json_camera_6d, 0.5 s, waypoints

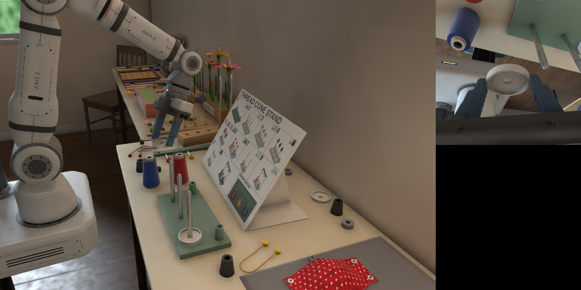R -157 -18 965, -32 94 10, 70 31 -65, 57. Base. Camera 576, 1 -91 -41
{"arm": {"position": [-0.157, -0.018, 0.965], "rotation": [0.639, 0.138, 0.757, 0.698, 0.310, -0.645], "gripper": 0.057}, "base": [0.000, 0.000, 0.000]}

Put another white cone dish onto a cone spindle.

{"arm": {"position": [-0.126, 0.014, 0.921], "rotation": [0.778, 0.221, 0.589, 0.495, 0.361, -0.790], "gripper": 0.052}, "base": [0.000, 0.000, 0.000]}
